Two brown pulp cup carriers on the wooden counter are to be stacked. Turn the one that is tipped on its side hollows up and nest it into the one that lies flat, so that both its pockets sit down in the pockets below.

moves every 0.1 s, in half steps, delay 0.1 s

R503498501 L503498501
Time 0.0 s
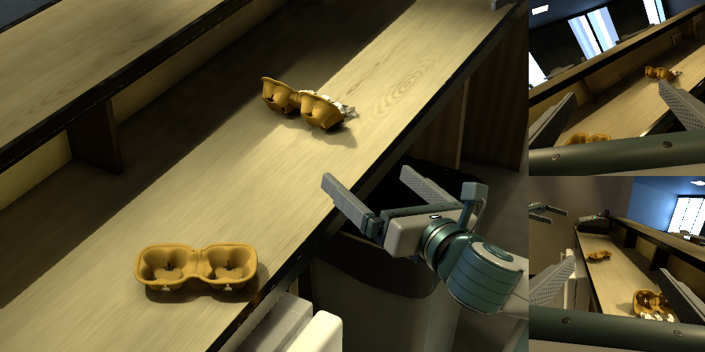C535 R600668643420507440440496580128e705730673 L536673499455507589587525542128e638706463

L502500517496498500500
L500502540488494499500
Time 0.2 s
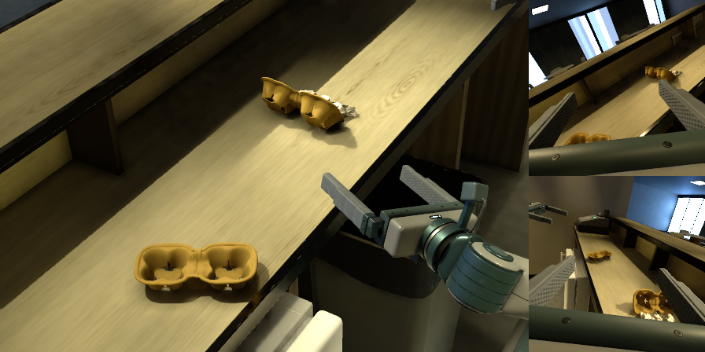C535 R600668643420507440440496580128e705730673 L536673499455507589587525542128e638706463

L496508572480488496500
L492514596476486496500
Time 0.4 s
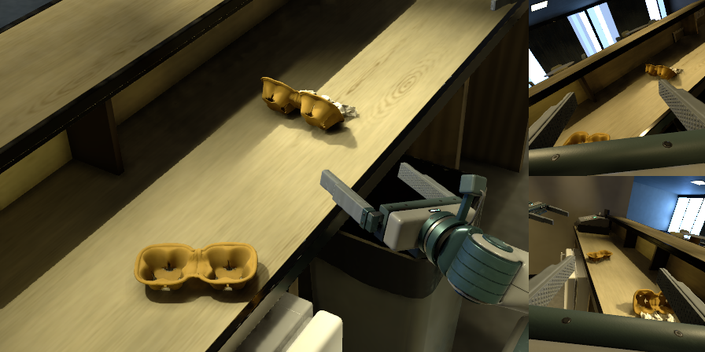C535 R599668643420507440440496580128e705730673 L535674503454510588587526543128e639706463

L489520615475484495500
L485524626476482496500
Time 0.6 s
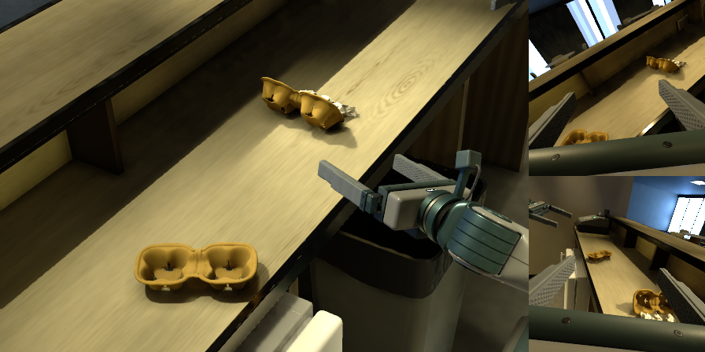C535 R600668643420507440440496580128e705730673 L534675511450517585585528544128e641706462

L483528632476482496500e487504506
L482530632477484498500e472506512
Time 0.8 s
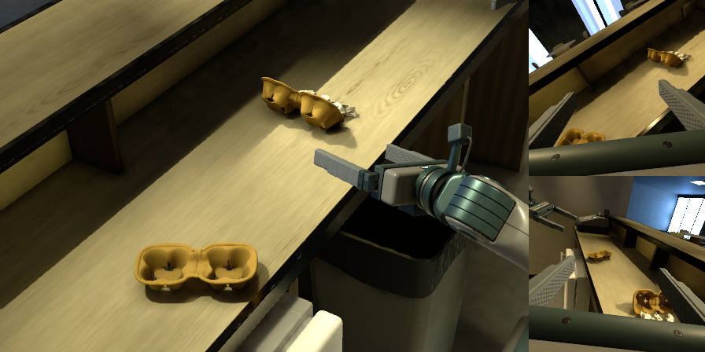C535 R600668643420507440440496580128e705730673 L533678522446524581583530547128e641706462

L482530634479484499500e456510520
L482532634482486500496e444516531
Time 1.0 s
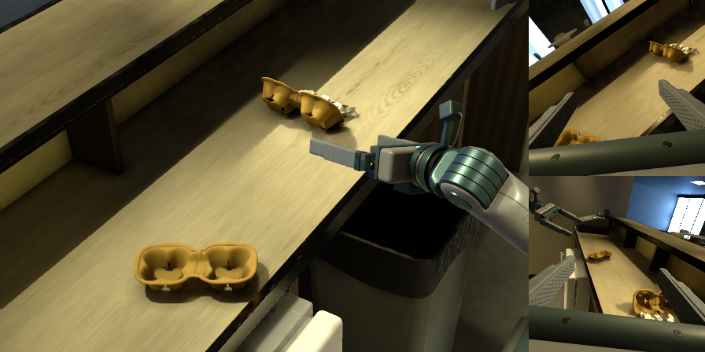C535 R600668643420507440440496580128e705730673 L531681533443530576581532548128e639707463

L484532633482486500500e434526547
L486532632485486501492
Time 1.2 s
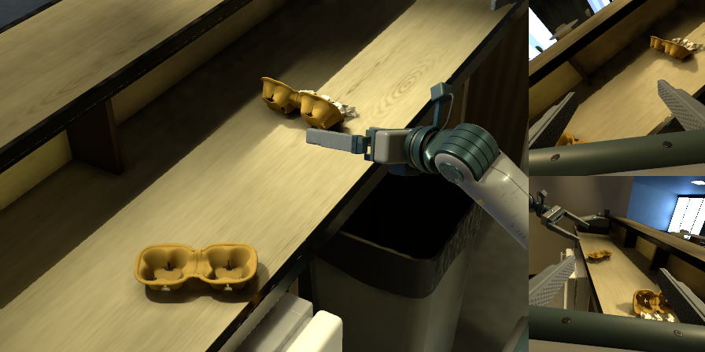C535 R599668643420507440440496580128e705730673 L530684545440534572579535550124e635708465

L489532633485486501500
L489532633487486500491e429564625
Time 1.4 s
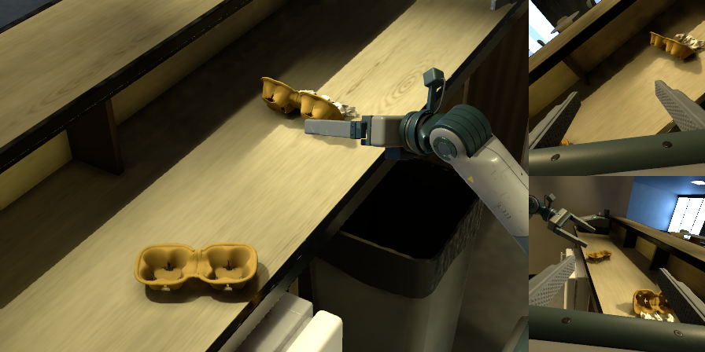C535 R599668643420507440440496580128e705730673 L528687556437537568577537552117e629711470

L491530634487486502500e441586680
L494530635487488502489e463596729
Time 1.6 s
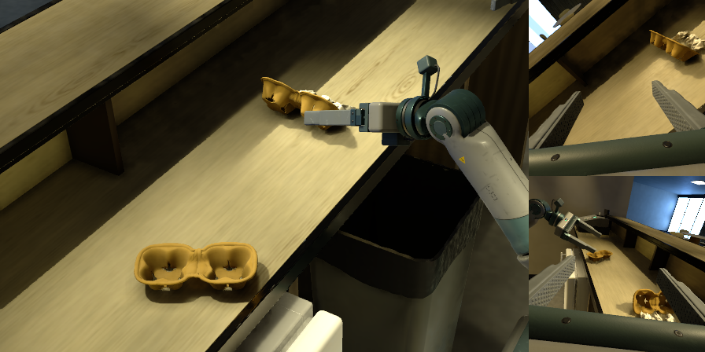C535 R599668643420507440440496580128e705730673 L527690567434540564575540553108e624715479

L500530637487488502500e480580732
L504528637487488500488e491554704
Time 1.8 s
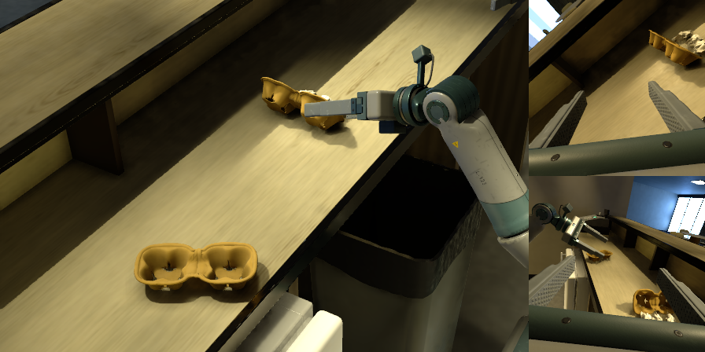C535 R599668643420507440440496580128e705730673 L526693578431541560572542555097e620724497

L508530635486486503500e500532673
L508530632486486503485e508520655
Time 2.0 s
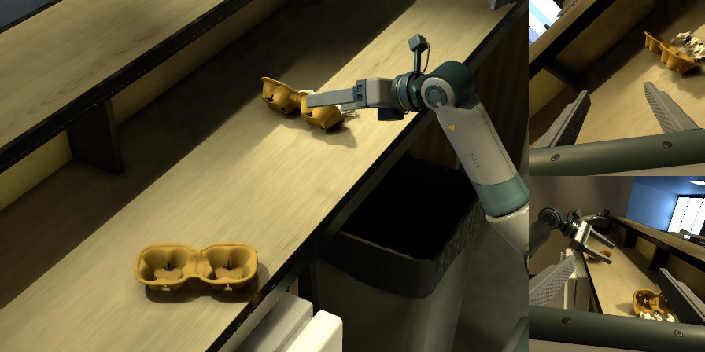C535 R599668643420507440440496580128e705730673 L526695590429543556570544555085e620729515

L512532631486484503500e518514648
L513532632484484504485e531508650
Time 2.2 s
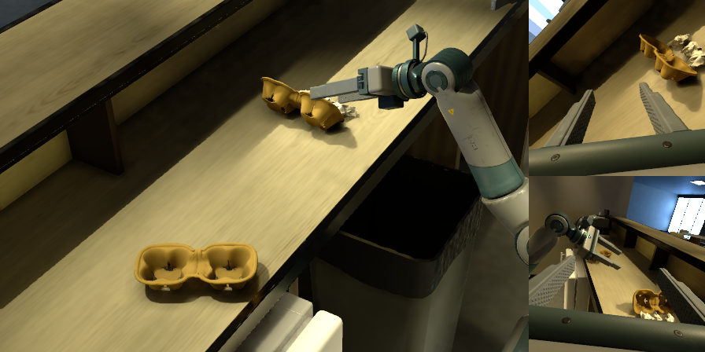C535 R600668643420507440440496580128e705730673 L527698601426545551568547556070e620731528

L516532629483482506500e563502674
L517532623483482506492e580494677
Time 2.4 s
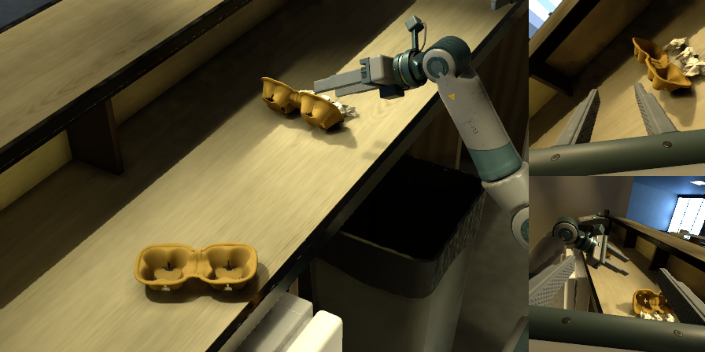C535 R600668643420507440440496580128e705730673 L528701612423546545564551557055e622732541

L518532612480480505500e576486652
L517532597479478506500e540484601
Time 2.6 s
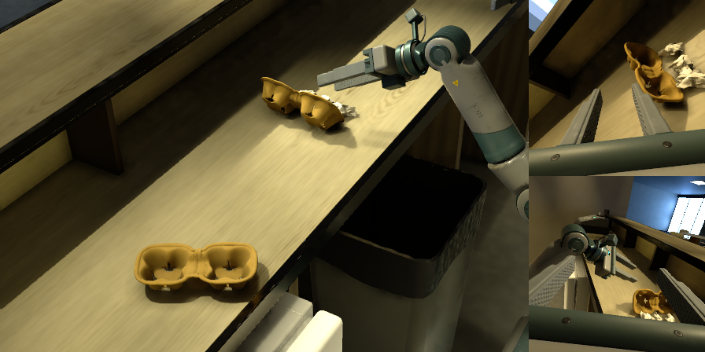C535 R600668643420507440440496580128e705730673 L529704622420547538560555558047e629732556

L510534573475476508500e506484560
L502538548472472507500e480486537
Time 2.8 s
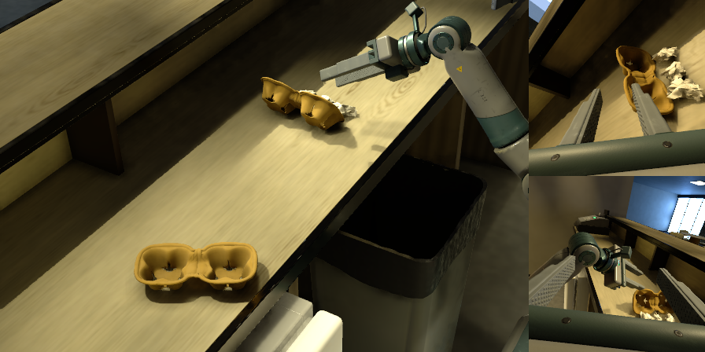C535 R600668643420507440440496580128e705730673 L531707631417548530555559558047e634731566

L497530526477476507500e476488523
Le482492513
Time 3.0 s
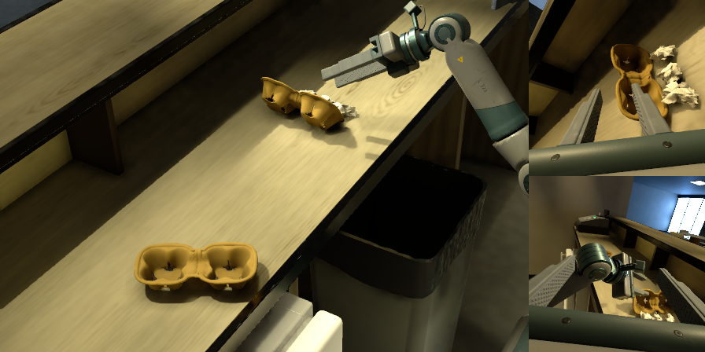C535 R600668643420507440440496580128e705730673 L531710635414548519549565557047e633730570

hold
R503498496
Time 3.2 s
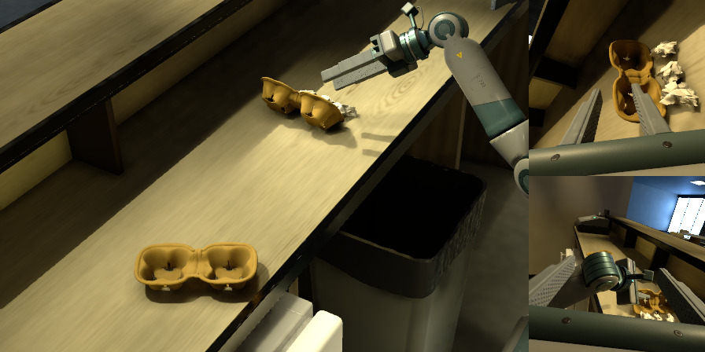C535 R600668643420507440440496580128e705730673 L530712636413547514546568557047e632729571

hold
hold
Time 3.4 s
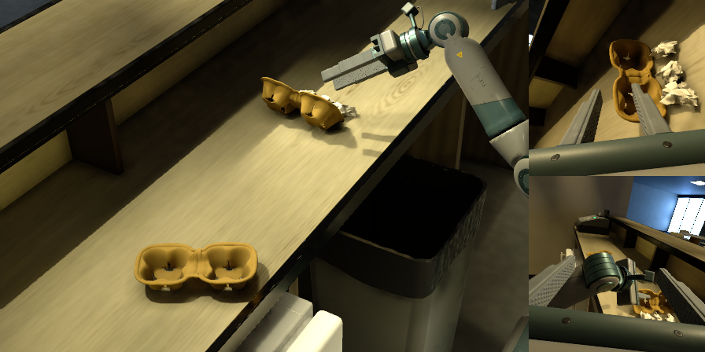C535 R600668643420507440440496580128e705730673 L531712636413547514546568557047e631729571

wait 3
L502496495
hold
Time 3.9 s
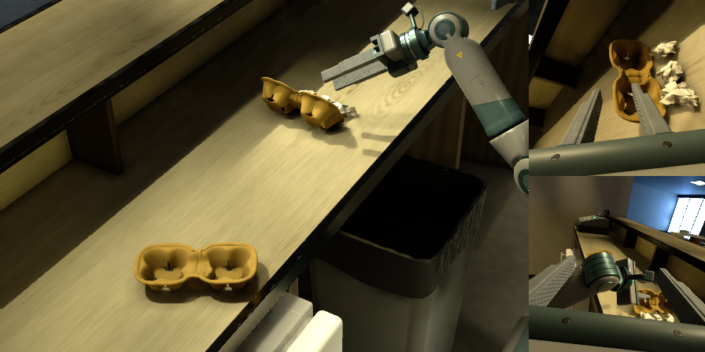C535 R600668643420507440440496580128e705730673 L530712636413547514546568557047e631729571

hold
hold
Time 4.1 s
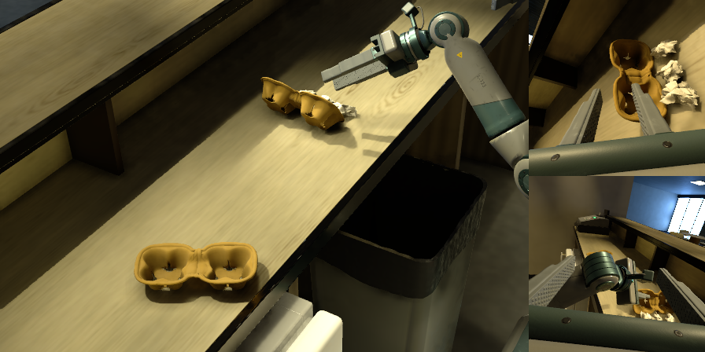C535 R600668643420507440440496580128e705730673 L531712636413547514546568557047e631729571

L487510496
L472520494
L460528491e489498496
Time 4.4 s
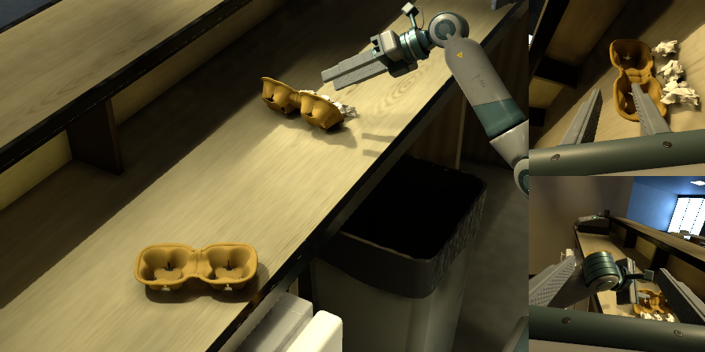C535 R600668643420507440440496580128e705730673 L530712636413547514546568557047e631729571

L460528491500500500500e491498500
L465526493e497498504
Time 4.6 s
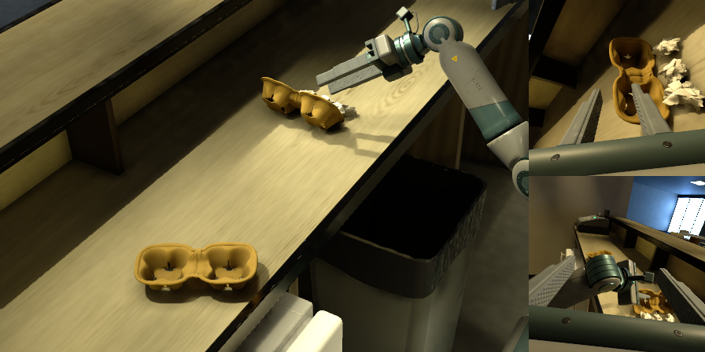C535 R600668643420507440440496580128e705730673 L527714635413547514546568557047e630729570

L472522494e501498506
L479516495
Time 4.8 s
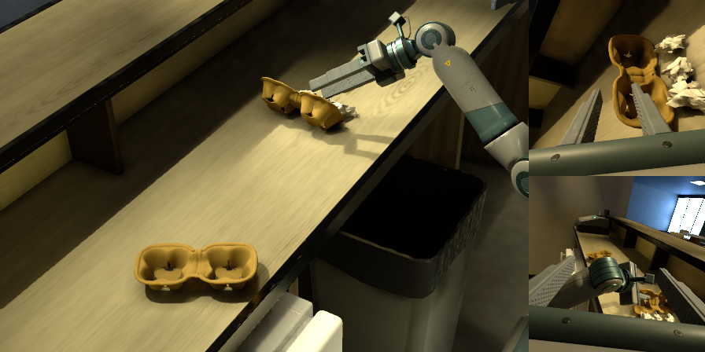C535 R600668643420507440440496580128e705730673 L523717635413547513546568557047e630729570

L486512494
L491506496
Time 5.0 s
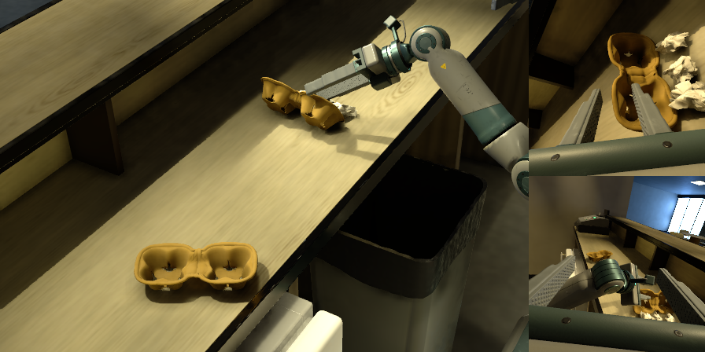C535 R600668643420507440440496580128e705730673 L521719634413547514546568557047e630729571

hold
hold
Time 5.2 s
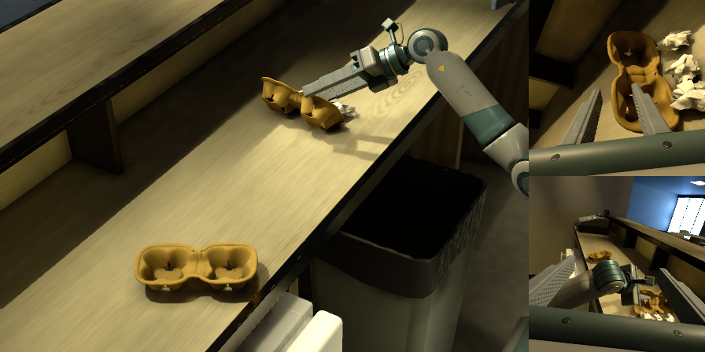C535 R600668643420507440440496580128e705730673 L520720634413547514546568557047e630729570

L501498497500500500464
hold
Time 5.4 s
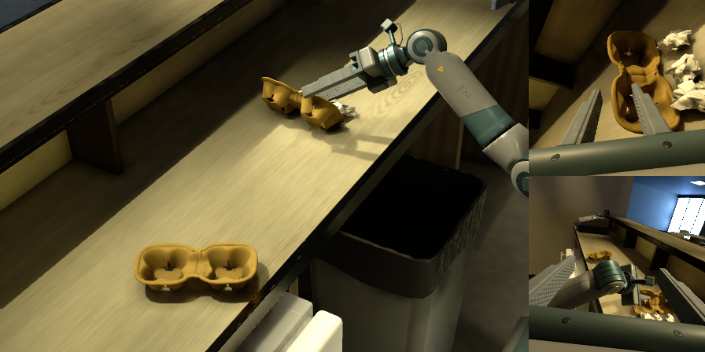C535 R600668643420507440440496580128e705730673 L520720634413547514546568557047e630729570

hold
hold
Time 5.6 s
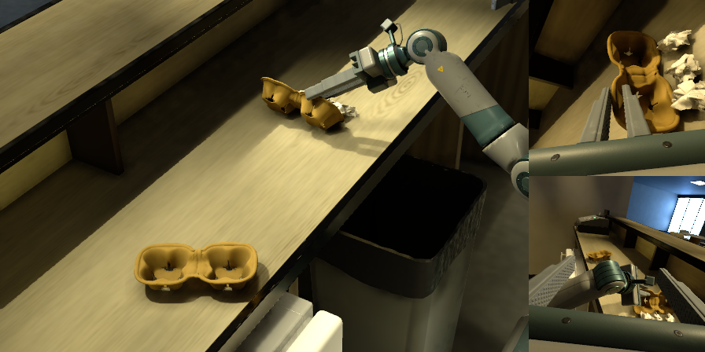C535 R600668643420507440440496580128e705730673 L520720634413547514546568556016e630729570

hold
L502498499500500500494
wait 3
L498482492504498498500
L495466485508496498500
